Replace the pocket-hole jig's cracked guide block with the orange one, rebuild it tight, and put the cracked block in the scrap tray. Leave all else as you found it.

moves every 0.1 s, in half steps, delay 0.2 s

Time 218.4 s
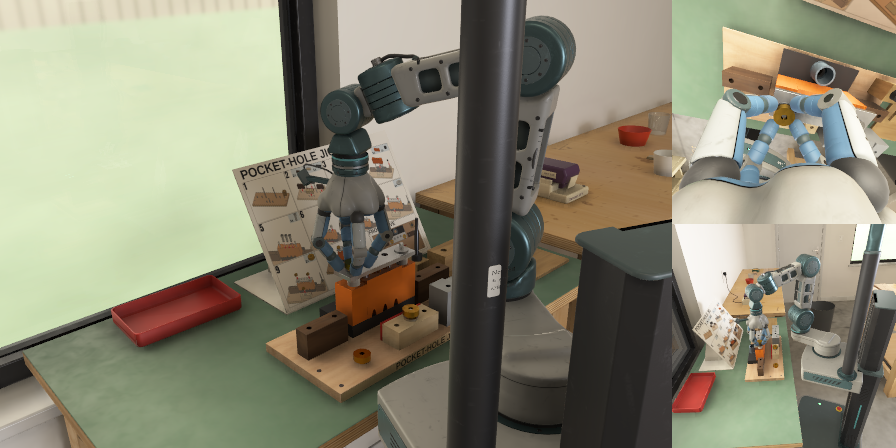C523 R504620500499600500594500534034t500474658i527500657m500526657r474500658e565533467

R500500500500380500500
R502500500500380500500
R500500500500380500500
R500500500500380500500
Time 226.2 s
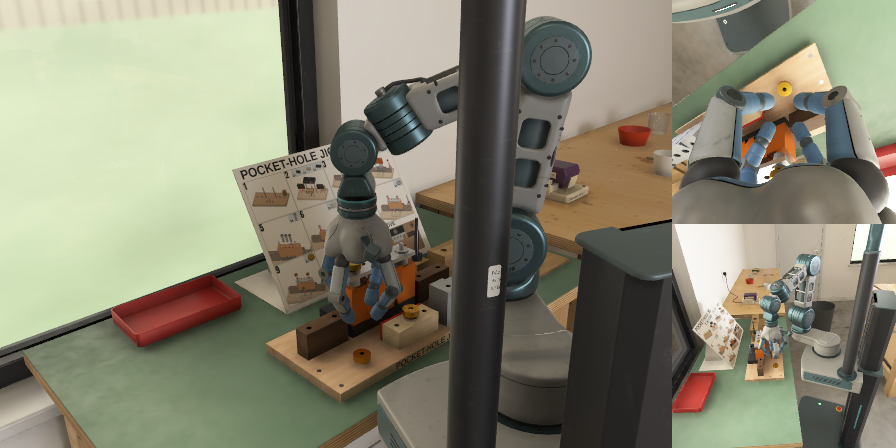C523 R506633477500600500409500542042t500470657i530500658m500531657r469500658e567533470

R502520498500472502500
hold
hold
R500500500500500500500
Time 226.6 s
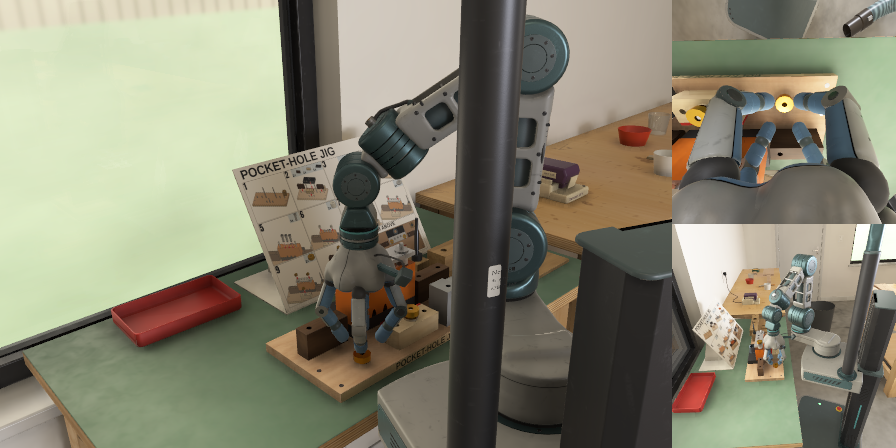C523 R506641476500600500400500509042t500470657i530500658m500531657r469500658e563532470

hold
hold
hold
R500526500
R500550500500502500500
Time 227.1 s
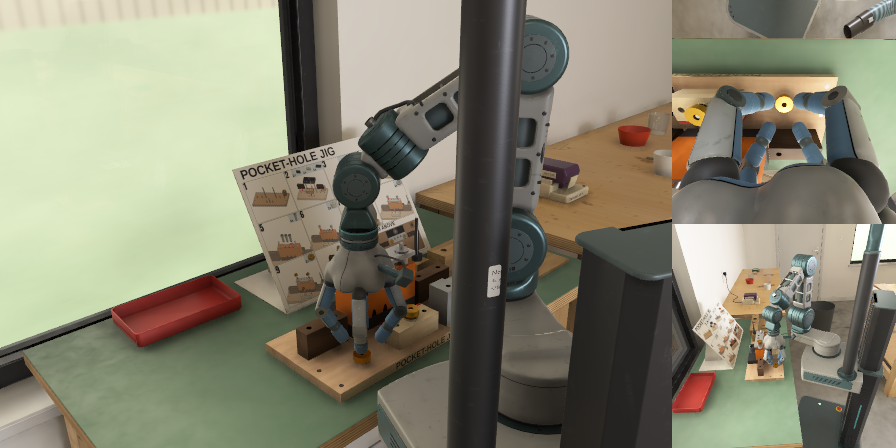C523 R506641476500600500400500508042t500470657i530500658m500531657r469500658e563532470

R502546500
R502526500
R502512500
R500504500
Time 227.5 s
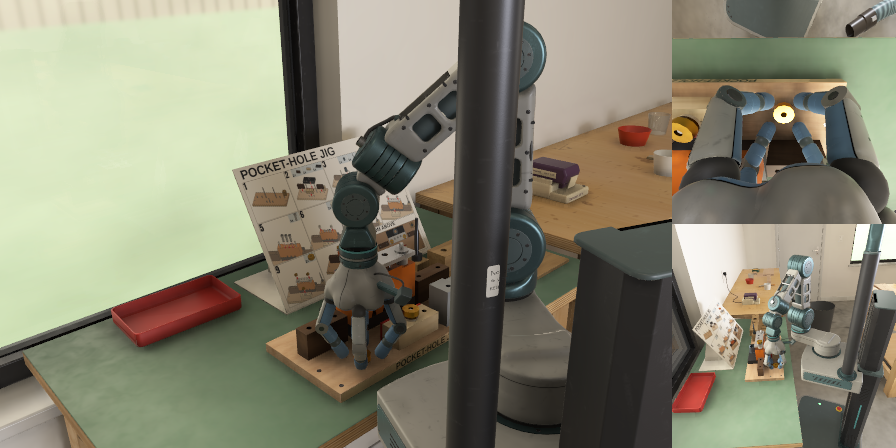C523 R506650476500600500400500509042t500470657i530500658m500531657r469500658e556532471

hold
hold
Rt500505500i495500500m500496500r506500500
hold
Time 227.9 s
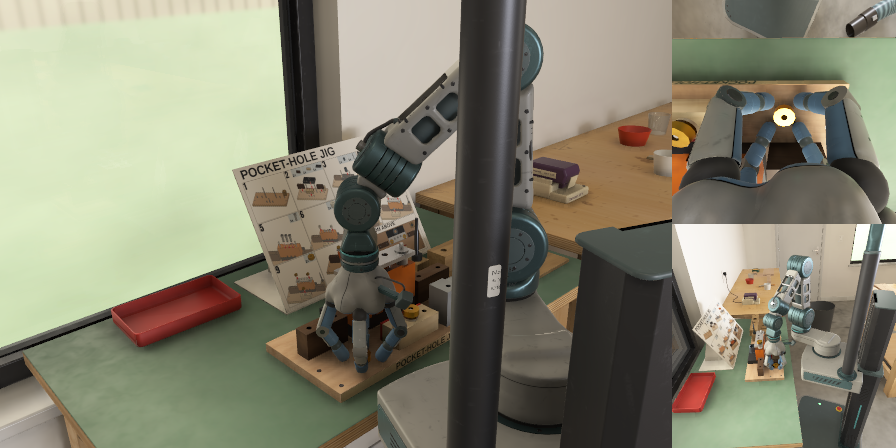C523 R506650476500600500400500509042t500470657i530500658m500531657r469500658e556532471

Ri495500500m500496500
Rt500505500i495500500m500496500r506500500
Rt500505500i495500500m500496500r506500500
Rt500505500i495500500m500496500r506500500
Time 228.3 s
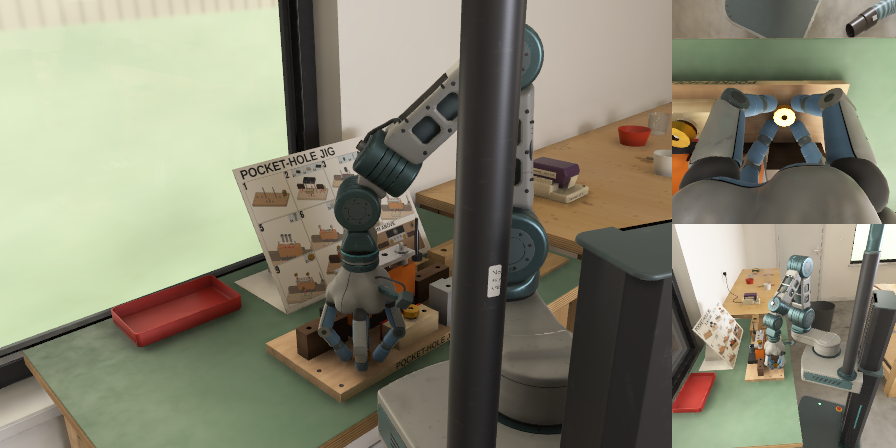C523 R506650476500600500400500509032t500475657i525500658m500526657r476500658e556532471

Rt500505500i494500500m500496500r501500500
Rt500499500i500500499m500499500r500500499
Rt500503498i493500496m500495497r508500496
Rt500507496i488500494m500490495r515500494
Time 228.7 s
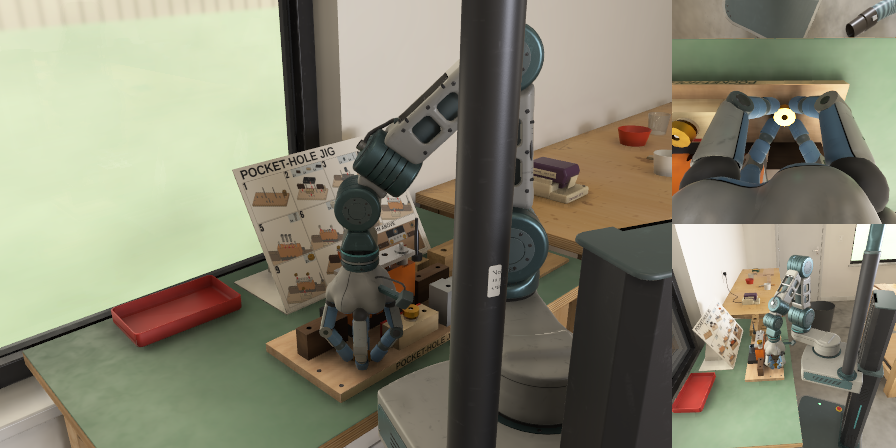C523 R506650475500600500400500509026t500479658i522500659m500524658r477500658e556532471

R500498500r514500495
R500486500
R502470500500496500500i488500495m500490496r513500494
R513448495500478500500
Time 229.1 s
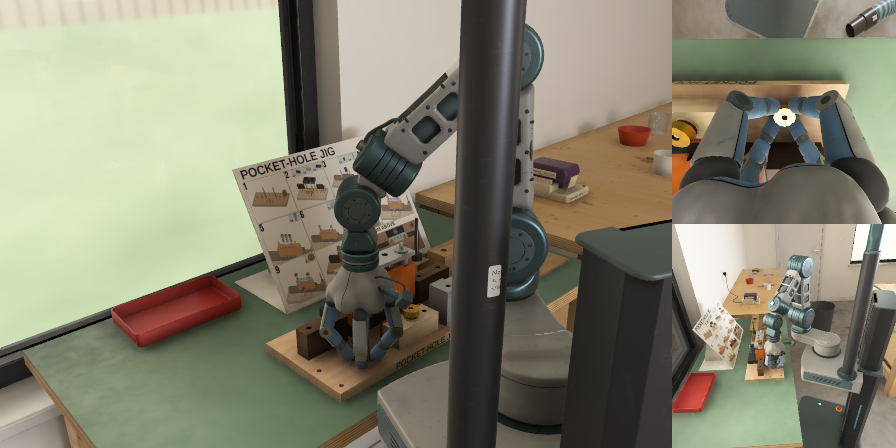C523 R506649476500600500400500509024t500480657i522500657m500522657r479500658e557532471

R526430488500456500500t500507497i487500494m500489495r514500493
R543418479500440500500t500508497i486500494m500488495r515500493
R552412477500432500500t500509496i484500493m500487494r516500492
R556410486500424500500e597500484
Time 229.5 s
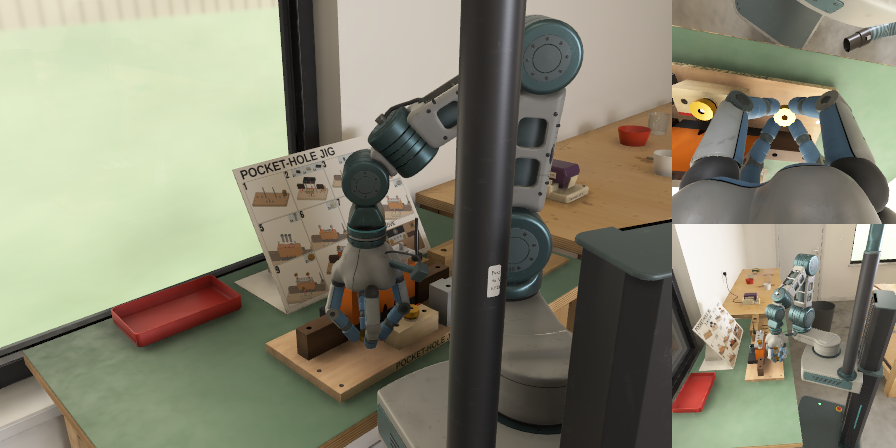C523 R512635473499600500402500481024t500480657i522500657m500522657r480500658e574533470

R554414503500418498500e581496477
R551428528500410498500
R537444560500408498500
R522468587500414498500
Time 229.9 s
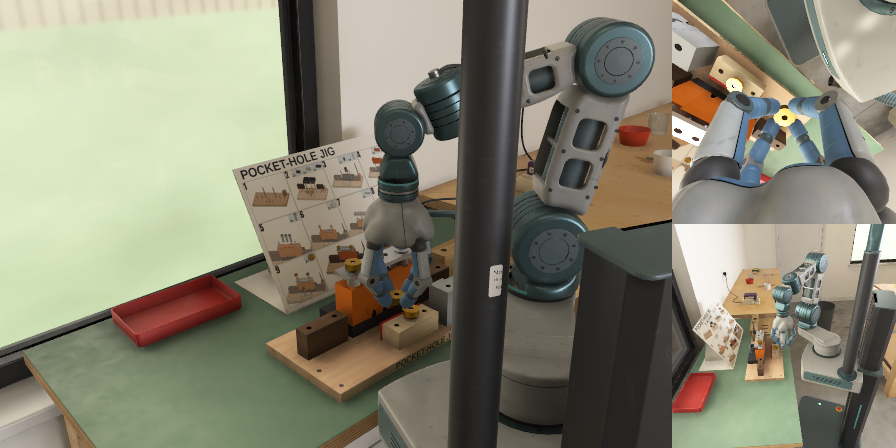C523 R524616476499600500435499424023t500480657i521500657m500522657r480500658e593535466

R515484603500422498500
R509494611502428498500
R505500613502430500500
R505504611502430502500
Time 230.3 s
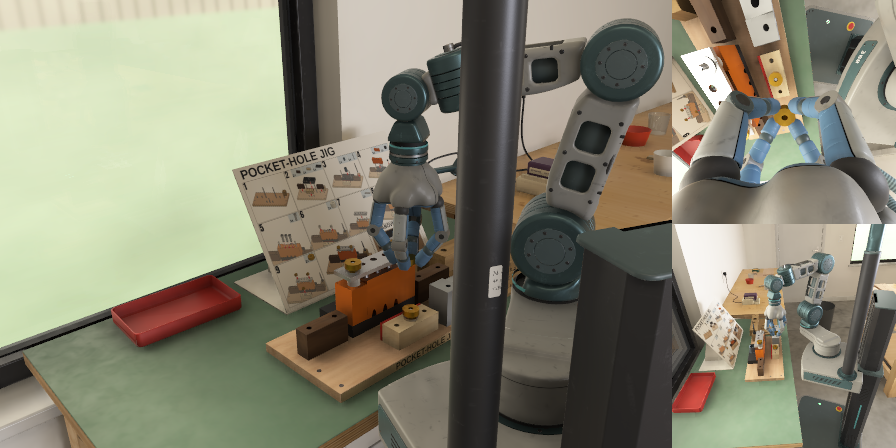C523 R527613494500600499480499402023t500480657i521500657m500522657r480500658e589533461

R505506605504432501500
R503510583504444499500
R502514557502458500500
R500512531502476500500
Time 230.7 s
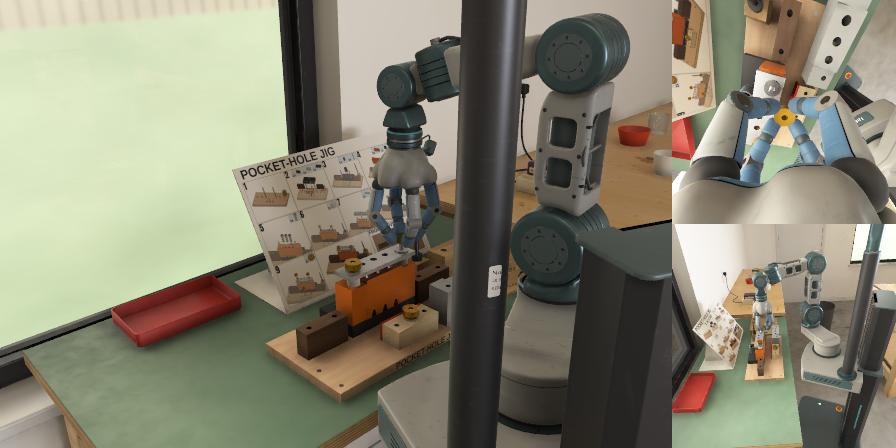C523 R528614515500600499527499404023t500480657i521500657m500522657r480500658e579532467

hold
hold
R500500498502500502500
R500500500
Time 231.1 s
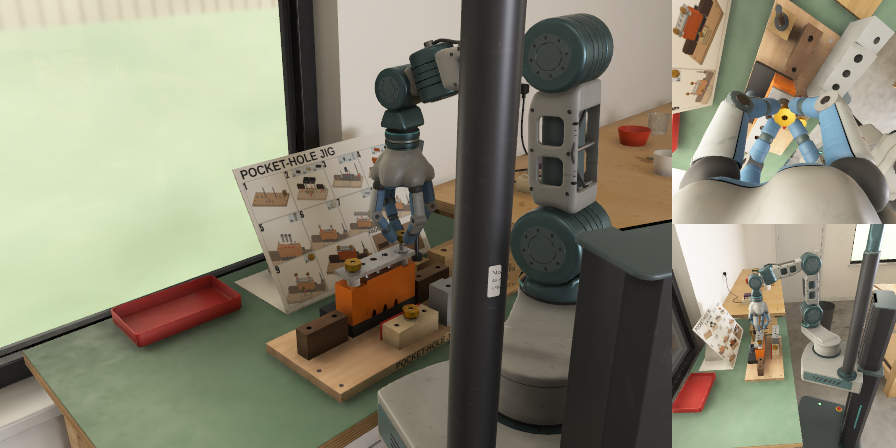C523 R528615519500600499537499407023t500480657i521500657m500522657r480500658e577533470

hold
hold
R498502500
R496504501500500498500
R496506501
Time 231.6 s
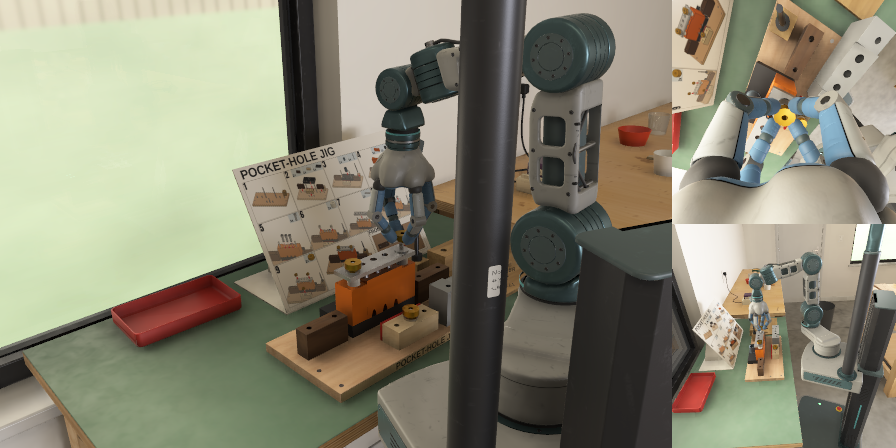C523 R528616519499600500537500407023t500480657i521500657m500522657r480500658e577532469

R498508500
R502508500
R502508502
R500508502
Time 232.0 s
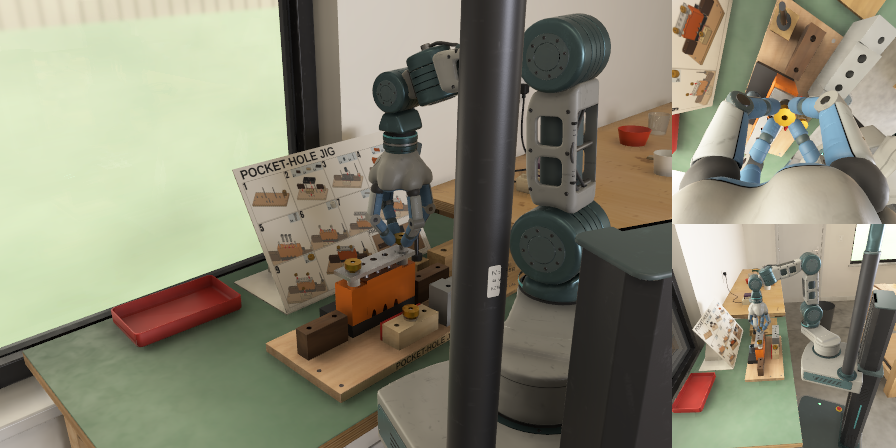C523 R527617519500600500537500407023t500480657i521500657m500522657r480500658e576533470

R500508500
hold
hold
R500502500500502500500
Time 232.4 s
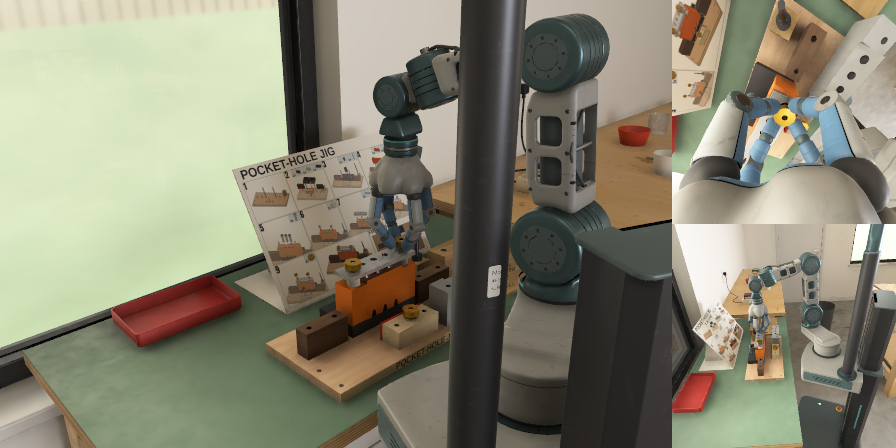C523 R527619519500600500537500407023t500480657i521500657m500522657r480500658e576533470

hold
R500502500500502500500
R500502500500508500500
R500502500500532500500
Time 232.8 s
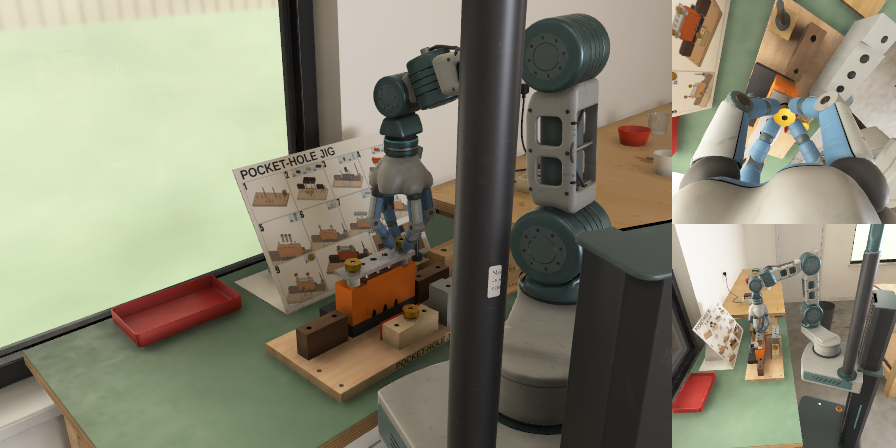C523 R527619519500600500535500406023t500480657i521500657m500522657r480500658e576533470

R500502500500562500500
R500502500500590500500
R500502500500610500500r517500491
R500502500500620500500
